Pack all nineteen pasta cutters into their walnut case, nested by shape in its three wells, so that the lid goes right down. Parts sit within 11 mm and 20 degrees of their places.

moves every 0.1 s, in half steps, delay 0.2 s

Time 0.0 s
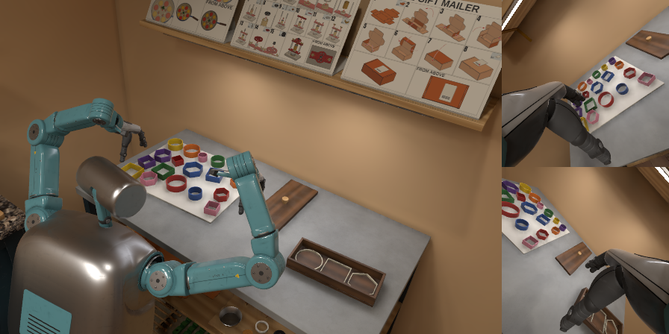C535 R513705502500600500544500590096t515488623i521606624m504606625e524713441 L409703561500600500456500410096t515512623i521394624m504394625e337689559

hold
R498494499 L498494499e507500504
R498480496e497482495 L498480496e515498510
R497464495501500498500e495466493 L498464493501500498500e518488510
R497450495e494456495 L497450495e519478506
R498442496e493450502 L497442497e520470499
R500444500e493450505 L502444501e515464492
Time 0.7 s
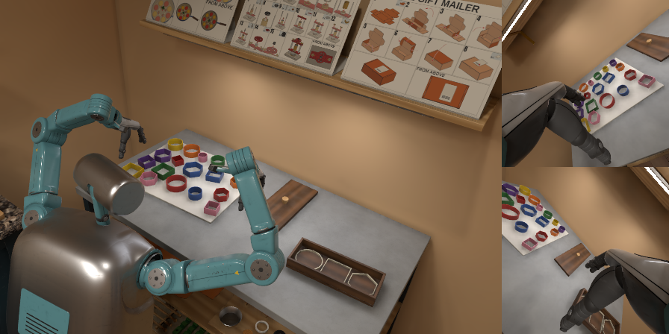C535 R512697501501600500544499590096t515488623i521606624m504606625e523706440 L409696560501600501456501410096t515512623i521394624m504394625e340687560

R502450501e493454502 L502450501e505460488
R502456501e494458498 L500456500e501462487
R502460501e494462500 L502460501e501466490
R502464504e496464502 L502464504e502468491
R502466504e496464499 L502468504e501468493
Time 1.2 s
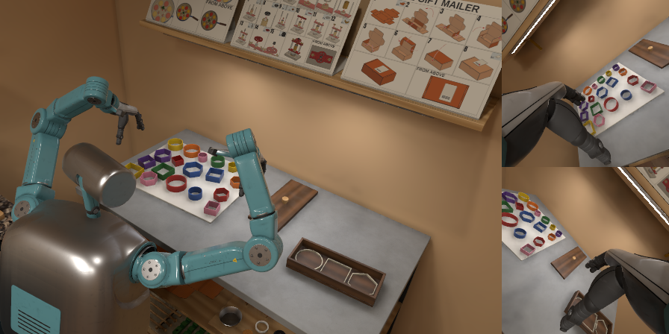C535 R512684501501600500544500590096t515488623i521606624m504606625e521694440 L409683560501600500456501410096t515512623i521394624m504394625e342677558

R502476504e498468493 L502476504e497472495
R502490504499500502500 L502490504499500502500
L502500504
hold
hold
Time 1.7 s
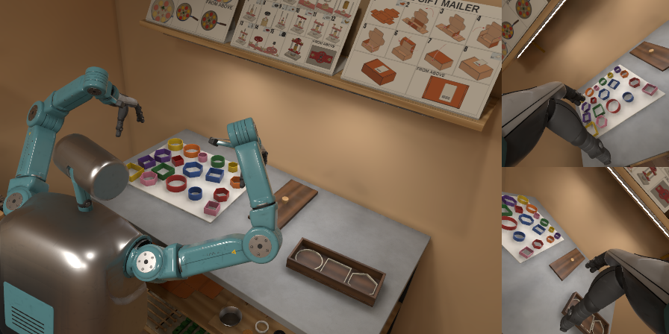C535 R513680502500600499544501590096t515488623i521606624m504606625e521688440 L409678561500600500457500410096t515512623i521394624m504394625e342672557

hold
hold
B501498497
B506492488
B513484476
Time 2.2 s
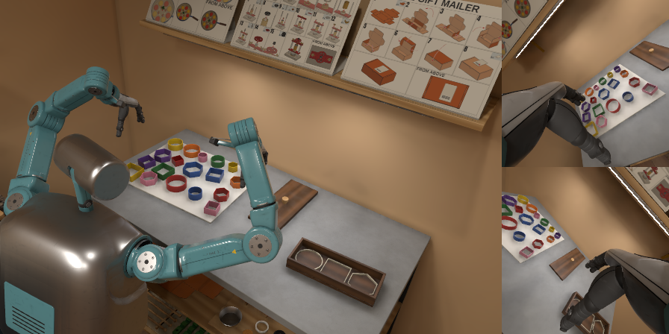C535 R513680501500600499544500590096t515488623i521606624m504606625e521688439 L409678561500600500456500410096t515512623i521394624m504394625e342672557

B519475463
B524468451
B528461442
B531456434
B533452429
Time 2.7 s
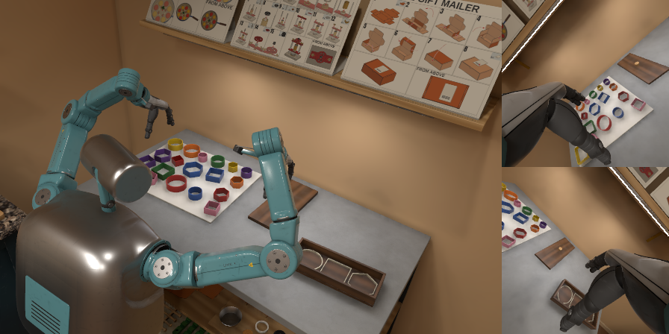C535 R538679484500600500557500582096t515488623i521606624m504606625e536688422 L445678559500600500443500418096t515512623i521394624m504394625e378672565

B535450426
B535450425
B534451427
B532453431
B530458437
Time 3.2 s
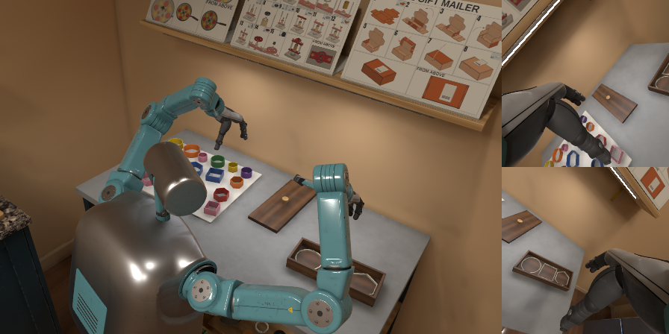C535 R576680443500600500577501563096t515488623i521606624m504606625e557688383 L507678540500600500423500437096t515512623i521394624m504394625e444672564

B526464445
B522470455
B517478466
B510487479
B504495491
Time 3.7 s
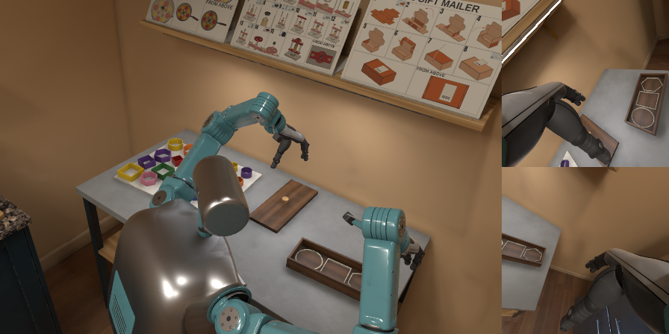C535 R595680408499600500588500547096t515488623i521606624m504606625e565688353 L547678517499600500412500453096t515512623i521394624m504394625e489672553

hold
hold
hold
hold
hold
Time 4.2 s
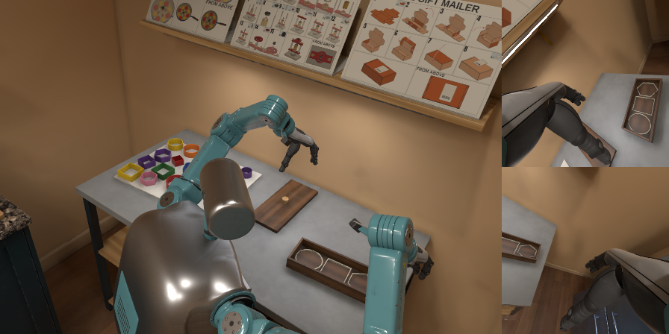C535 R596680405500600500589500546096t515488623i521606624m504606625e565688351 L549678515500600500411500454096t515512623i521394624m504394625e492672552

L500500500
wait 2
Lm500501500
Li498500500m500515500
Li496500500m500547485
Li495500500m501556465
Li496500500m502544453
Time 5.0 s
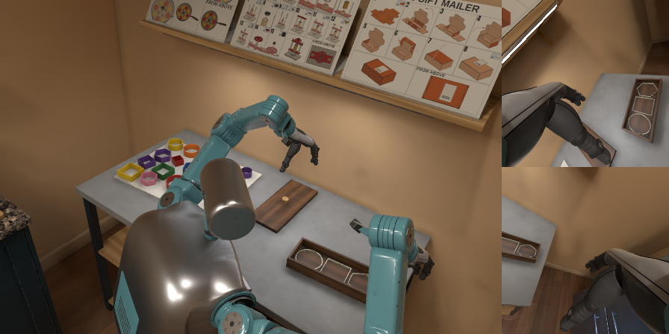C535 R596680405500600500589500546096t515488623i521606624m504606625e565688351 L549678515500600500411500454096t515512623i520394624m504402625e493672552

Lm502520462
hold
hold
hold
L496504507t500495501i500510501
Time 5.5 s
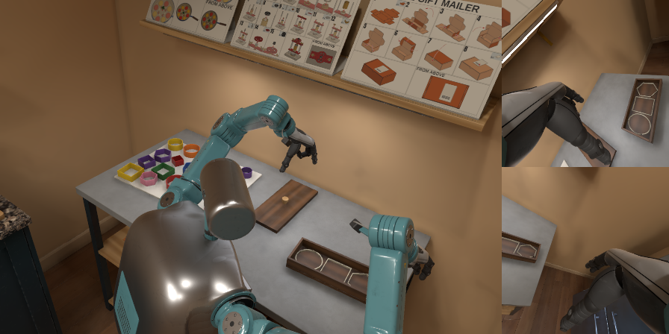C535 R596680405500600500589500546096t515488623i521606624m504606625e565688351 L549678515500600500411500454072t515512623i516395624m506456575e493672552

L491510519t500489501i500516501e480502517
L484520536500498500500t500488501i500516501e457502531
L477530554500496500500t500487500i500512500e437504541
L469540571500494500500t500488500e421510548
L464548583500492500500t500496500i500506500e408518550
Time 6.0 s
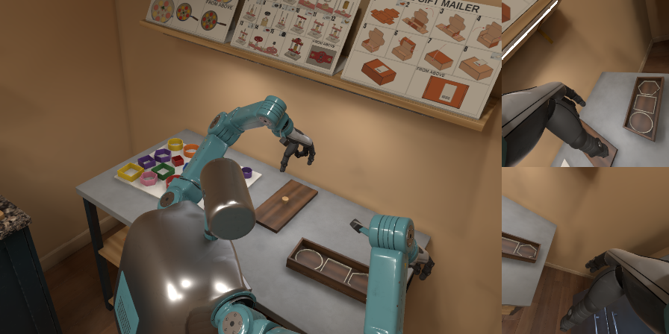C535 R596680405500600500589500546096t515488623i521606624m504606625e565688351 L547681520500600500412500453053t516501624i516411625m506457574e485673558

L462552589500488500500t500487500i500514499m500500497e418532548
L461552590500486500500t500499500i500501500m500499500e431546546
L462552592500486500500t500491500i500505500m500500499e439552539
L462552592500486500500t500502500i500493501m500500502e437556535
L462552592499486502500m500500501e435554528
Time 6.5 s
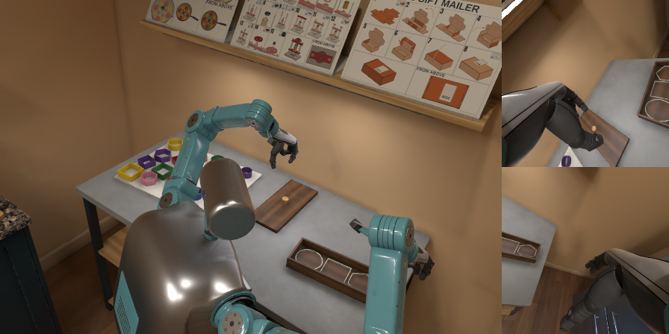C535 R596679405500600500589500546096t515488623i521606624m504606625e565688351 L538694542500600500416500445035t515489624i516422625m506456573e465682570

L462552592500486500500
L461552590502486501500
L461554590502486501500
L462552592500486500500
L462552592500486500500
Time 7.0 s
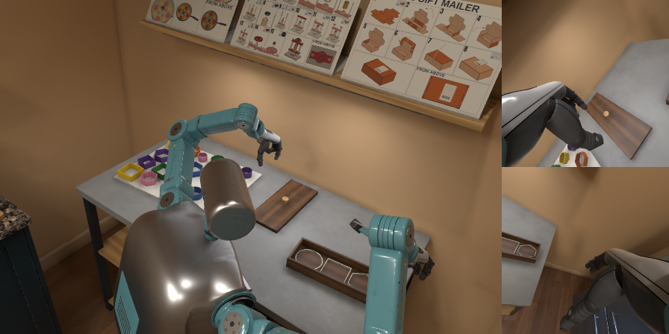C535 R596680405500600500589500546096t515488623i521606624m504606625e565688351 L527708566500600500424500435039t515490624i515417626m506456574e448697575

L461552590500486500500
L461552590502486501500
L461552590502486501500
L462552592501486498500
L463554590501486498500
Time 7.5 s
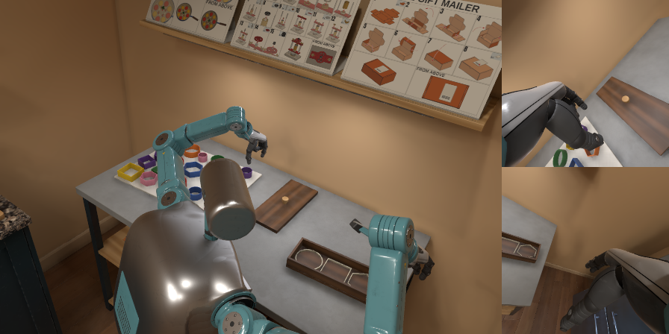C535 R596680405500600500589500546096t515488623i521606624m504606625e565688351 L517721590500600499432499426039t515490624i516417626m506456574e435708575

L462554589500486500500
L461552590500486500500
L461552590501486498500
L462552592503486500500
L462552592502486501500
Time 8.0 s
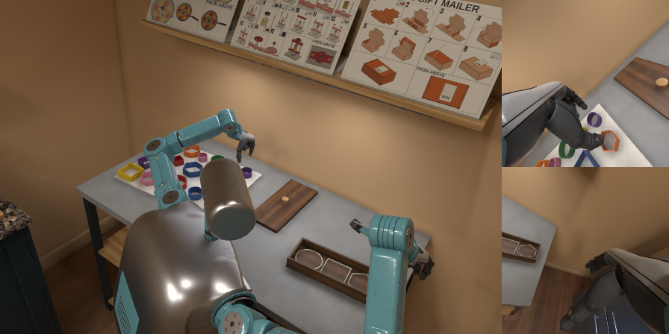C535 R596680405500600500589500546096t515488623i521606624m504606625e565688351 L507735614500600499442499418039t515490624i516417626m506456574e427713573

L463552590502488501500
L464554583501490498500
L472554566501492498500
L480554547
L492544525
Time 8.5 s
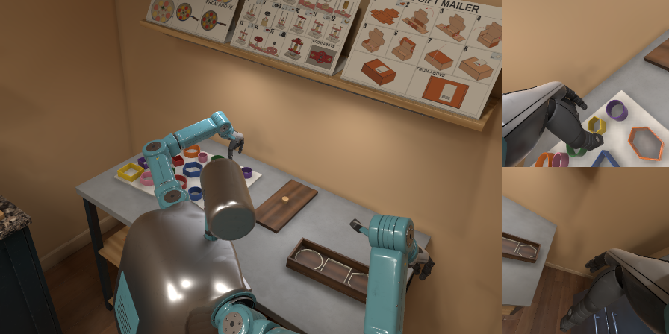C535 R596680405500600500589500546096t515488623i521606624m504606625e565688351 L497749636500600499451499413039t515490624i515417626m506456574e428715573

L496530510
L500514503
hold
L501500498
hold
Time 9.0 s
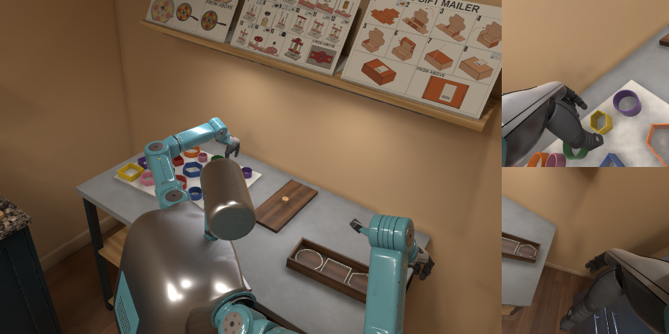C535 R596680405500600500589500546096t515488623i521606624m504606625e565688351 L495758641500600500452500412039t515490624i515417626m506456574e428715573

hold
L502508501t500499500i500499500
L505518504t500493500i500505500m500500499
L507532504t500497500i500501500m500501500
L507540504t500496500i500503500m500500499
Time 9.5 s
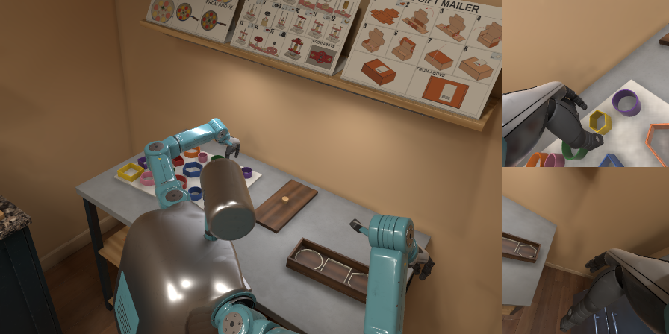C535 R596680405500600500589500546096t515488623i521606624m504606625e565688351 L495759641500600500452500412038t515489624i515417626m506456574e428715573

L503538503t501488498i501512498m500500498
L502526501t500501500i500501500m500499500
L500512500m500500501
Li499494501
Li499497500
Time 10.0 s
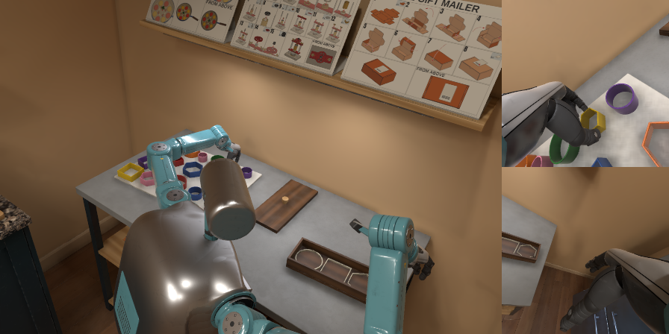C535 R596680405500600500589500546096t515488623i521606624m504606625e565688351 L496767642500600500452500412030t516484624i516422626m506456574e429716573

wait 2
L500502500t500493500i500506500
Lt500488500i500512500
L500502500t500488500i501512500
Lt500495499i501505499m500500499
Lt500493498i501507498m500500497
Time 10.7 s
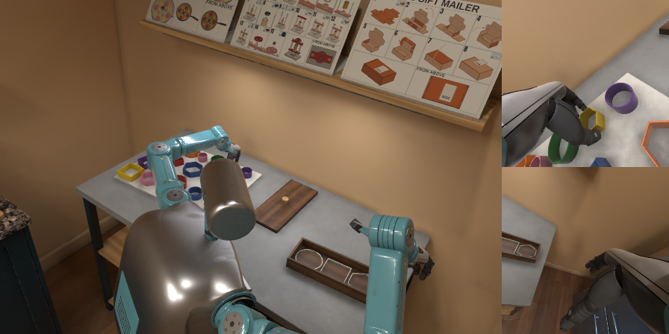C535 R596680405500600500589500546096t515488623i521606624m504606625e565688351 L496767642500600500452500412024t515480625i515426626m506456574e429716573

Lt500490498i501510498
Lt501490498m500500497
Lt501489498i501510498m500500497
Lm500500497
L500494500m500500497
L500484500
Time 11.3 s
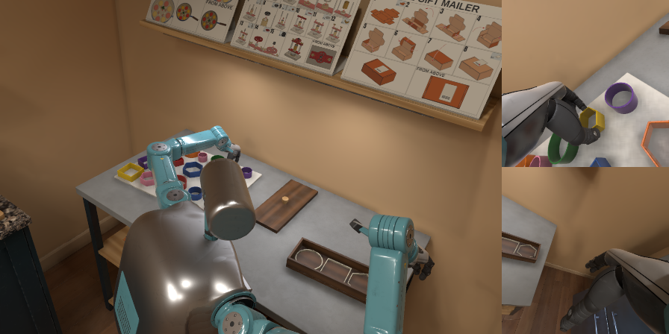C535 R596680405500600500589500546096t515488623i521606624m504606625e565688351 L496767642500600500452500412023t515479624i515426625m506456569e429716573

L500464500i501511498m500500497
L500442500
L506426490500502500500
L521418473m500500497
L538432448500504500500
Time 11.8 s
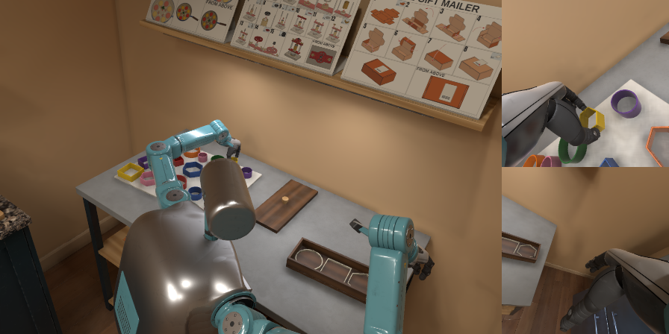C535 R596680405500600500589500546096t515488623i521606624m504606625e565688351 L497756641500600500452500412023t515479624i515426625m506456566e429715573

L556464424500506500500
L565490411500508500500m500499499
L567502405499510502500
L567502405499510502500
L567502405500510500500
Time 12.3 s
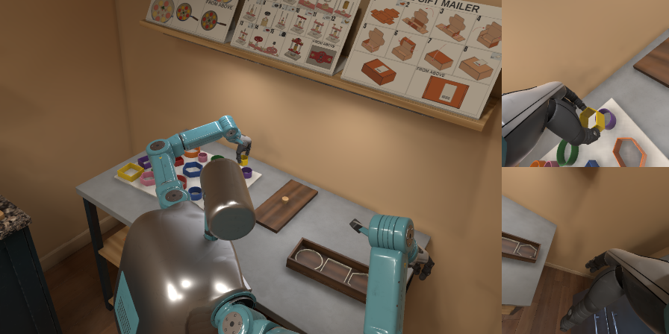C535 R596680405500600500589501546096t515488623i521606624m504606625e565688351 L511747622500600500447500415024t515479624i515426625m506456563e431714574

L567502405500510500500
L569500406497510500500e542486513
L569500406497510500500
L566500406500510500500
L567502405500510500500
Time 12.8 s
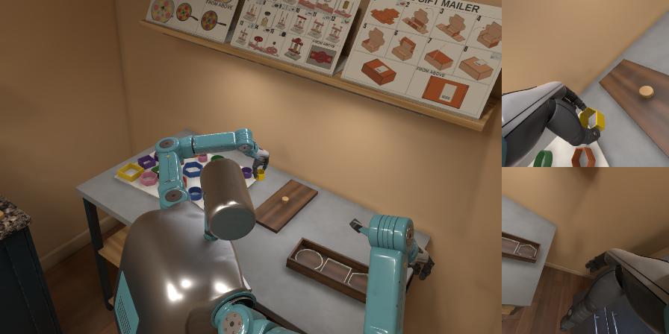C535 R596680405500600500589501546096t515488623i521606624m504606625e565688351 L528747598500600500440500420024t515479624i515426625m506455563e441712577

L567500405500510500500
L569500406497510500500
L567502405497510500500e583482496
L566502406498510499500
L566500406500510500500
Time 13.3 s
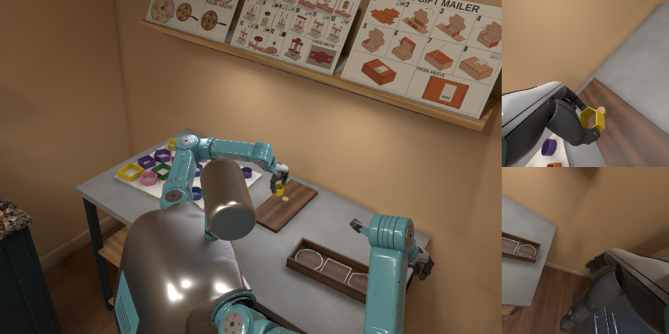C535 R596680405500600500589500546096t515488623i521606624m504606625e565688351 L546748573499600500433499426024t515479624i515426625m506455563e460709578

L567502405500510500500
L569502406500510500500e593486473
L567500405500510500500
L567498405498510499500
L567500405498510499500
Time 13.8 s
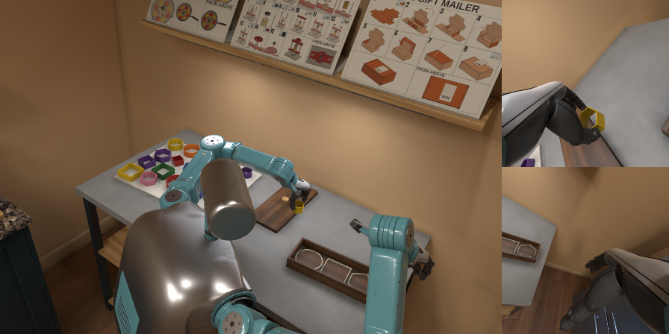C535 R596680405500600500589501546096t515488623i521606624m504606625e565688351 L564748548499600500426500432024t515479624i515426625m506455563e484705572

L568502408500510500500e584492446
L566502406500510500500e584492438
L567500405500510500500e578492433
L567502405498510499500e575496427
L567500405500510497500
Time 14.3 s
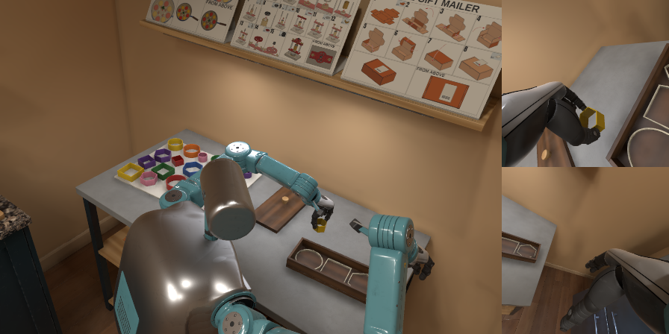C535 R596680405500600500589500546096t515488623i521606624m504606625e565688351 L582748524498600500421499439024t515479624i515426625m506455563e507704557

L566500406501510498500
L566500406501510498500
L567500405498510499500
L569500406498508499500e545498394
L562508414500506497500
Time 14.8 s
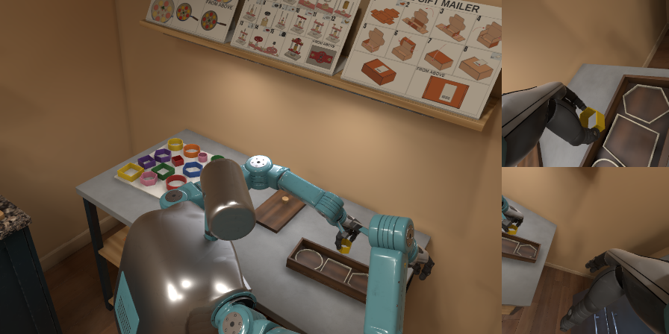C535 R596680405500600500589500546096t515488623i521606624m504606625e565688351 L599748499498600500416499446024t515479624i515426625m506455563e523705534

L553518424
L538530448t502489498i501510498
L524532473
L509528492
L503518497
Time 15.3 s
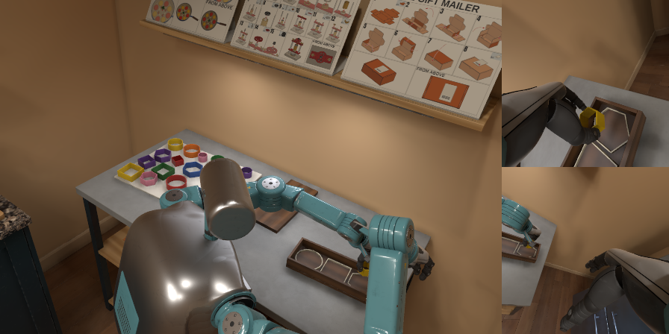C535 R596680405500600500589501546096t515488623i521606624m504606625e565688351 L611754482499600500414499448024t516479624i515426625m506455563e530708512

L500510500
hold
hold
hold
L500506500500502500500
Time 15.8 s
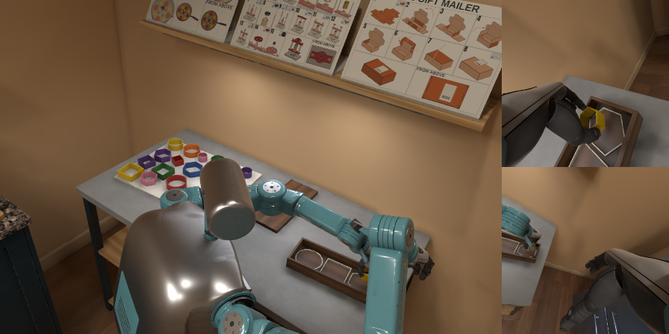C535 R596680405500600500589500546096t515488623i521606624m504606625e565688351 L612756482500600500414500448024t516479624i515426625m506455563e530709512

L498514499
L498526499502504501500
L496536499502506501500
L496538499
L499536502500502500500
L500526500
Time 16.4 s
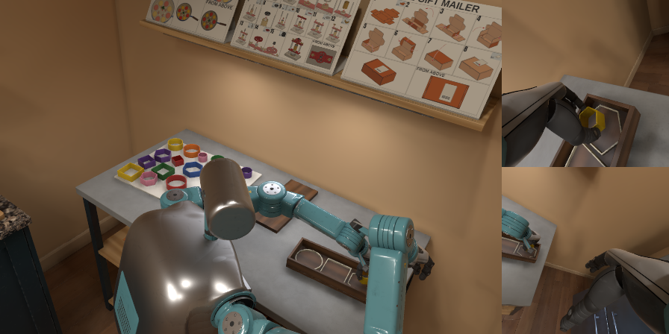C535 R596680405500600500589500546096t515488623i521606624m504606625e565688351 L611762482499600501413499451024t516479624i515426625m506455563e530713514

L500516500
hold
L500502500t500490498
hold
hold
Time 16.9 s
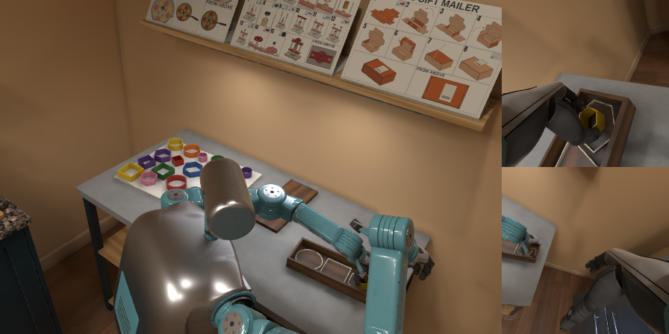C535 R596680405500600500589500546096t515488623i521606624m504606625e565688351 L611767482499600501412499452025t517480624i515425626m506455563e530715514

Lt500495499i501505499
Lt501500500i500500501
L500500500t500501500i500499500
L500498500t500502500i500499500
L500488500t500502500i500498499
L500476500t500503500i500497500
L499454502t500509500i500492500m500501504e499468502
L493438508t499511500i500490500m500502507
L474436533t499510500m500502508
L453450560i500495500m500500506
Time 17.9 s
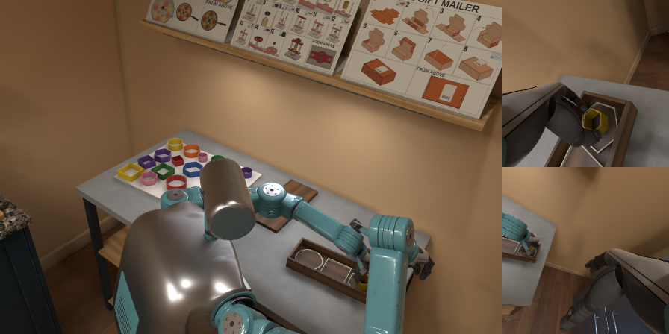C535 R596680405500600500589500546096t515488623i521606624m504606625e565688351 L611760482499600501412500452034t516486624i515419625m506456565e530710515

L437472581m500499505
L429492587e455488612
L427500590e445492608
L425502591e437496602
L425500589e431500594
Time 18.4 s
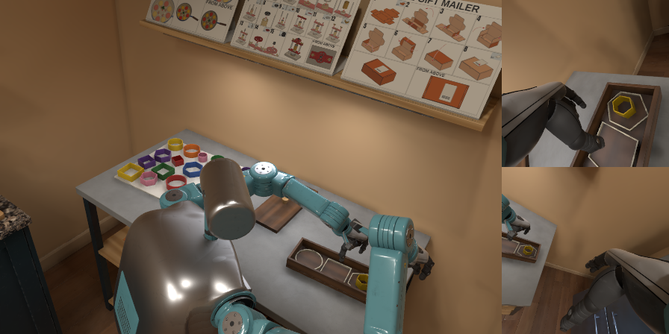C535 R596680405500600500589500546096t515488623i521606624m504606625e565688351 L597752499500600501412500452045t515494624i515413625m506456574e520705541

L425502589e426502587
L427502590e418502582
L425504591
L425502591
L427502590
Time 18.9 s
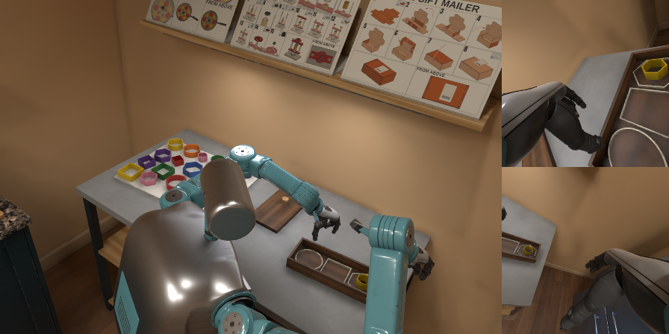C535 R596680405500600500589500546096t515488623i521606624m504606625e565688351 L577751522500600501412500452045t515494624i515413625m506456574e500706563

L427500590
L427500590e391508545
L427500590500502500500e390506534
L428500588e391506524
L428500588
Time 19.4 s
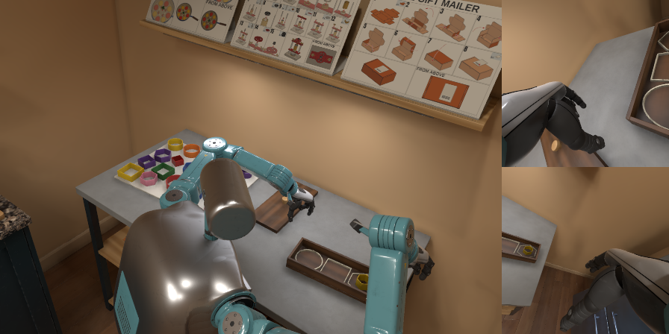C535 R596680405500600500589500546096t515488623i521606624m504606625e565688351 L558752546500600501412500452045t515494624i515413625m506456574e472708576

L428500588
L427500590
L427500590
L427500590
L426502587
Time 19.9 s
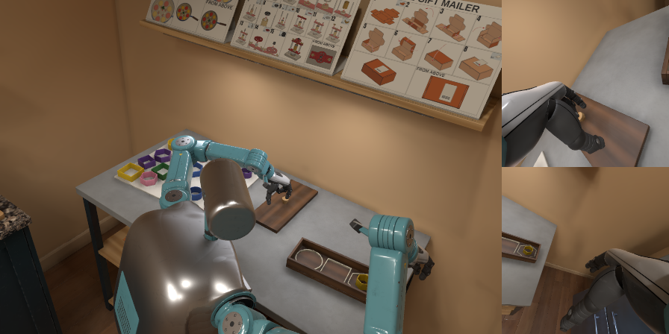C535 R596680405500600500589500546096t515488623i521606624m504606625e565688351 L539752569500600500412500453045t515494624i515413625m506456574e444712577

L428500588
L427500590
L427500590
L428500588
L428502588
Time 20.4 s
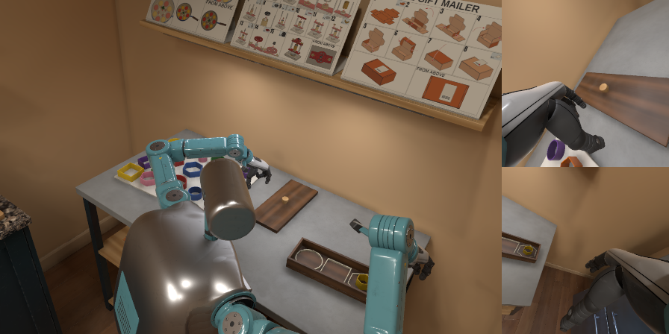C535 R596680405500600500589500546096t515488623i521606624m504606625e565688351 L519752592500600500412500453045t515494624i515413625m506456574e425715572

L432508584
L446526564500498500500e478510489
L465544543
L483544522500500500500
L493530508
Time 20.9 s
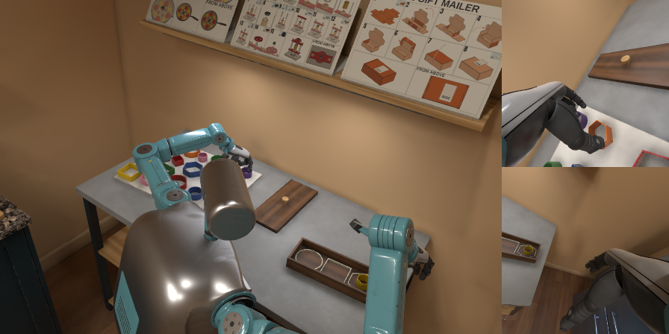C535 R596680405500600500589500546096t515488623i521606624m504606625e566689352 L503755612500600500412500452045t515494624i515413625m506456574e418717568

L498516499
L501506498
hold
hold
L502520501t500496500i500504500
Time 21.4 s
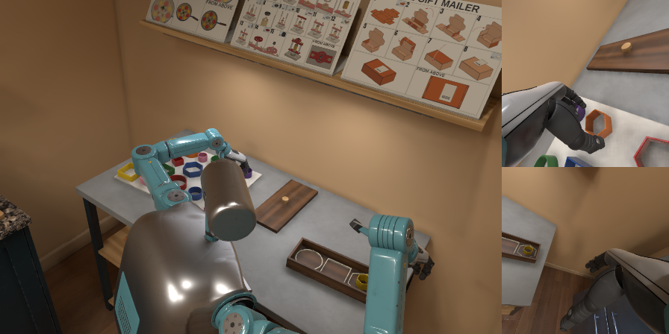C535 R596680405500600500589500546096t515488623i521606624m504606625e566689352 L501761614500600500412500452045t515494624i515413625m506456574e417717568

L502536501t500491500i500509500
L502536501t500487500i500513500
L502522501t500488500i500512500
L500512500t500491500i500505500
Lt500501500i500502500
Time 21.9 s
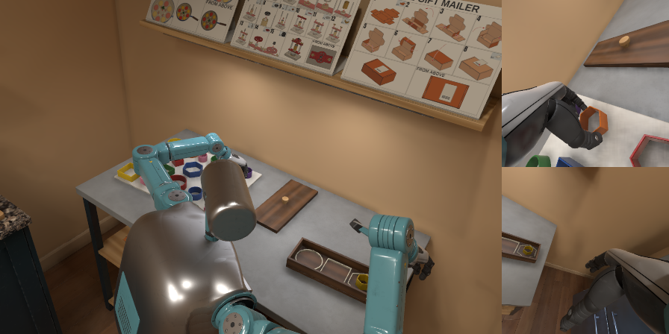C535 R596680405500600500589500546096t515488623i521606624m504606625e566689352 L502767614500600500412500452030t515485624i515423625m506456574e418717568

Lt501497499i501506499m500500498
Lt501493499i502510499m500500497
Lt500491499i501510499
Lt500489499i501511499m500500497
Lt500488499m500500497
L499496502m500500497
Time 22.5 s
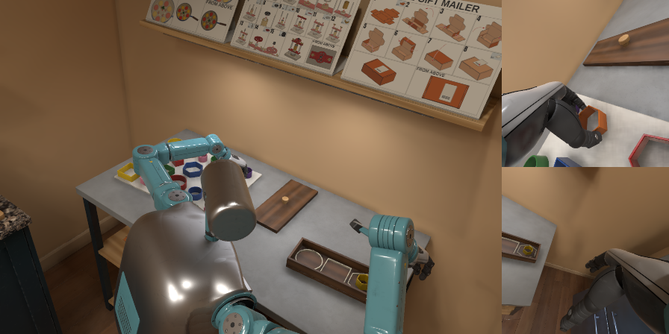C535 R596680405500600500589500546096t515488623i521606624m504606625e566689352 L502768614500600500412500452030t515485624i515424625m506456571e418717568

L499486502t501489499m500500497
L500466500
L501442498m500500497
L509426489
L524420473m500500497
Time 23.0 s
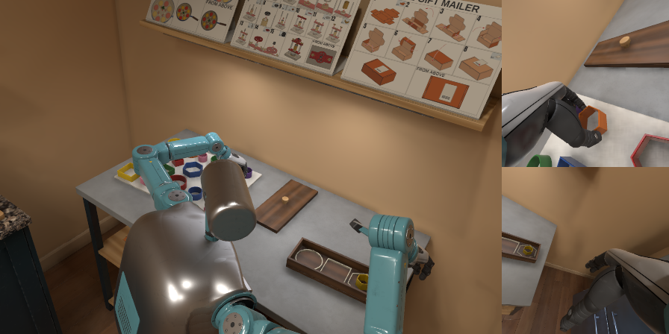C535 R596680405500600500589500546096t515488623i521606624m504606625e566689352 L502763614500600500412500452030t515485624i515424626m506456567e417716568

L541436451
L559468430
L571492416i501511498m500499499
L573500410
L573500410e552490522
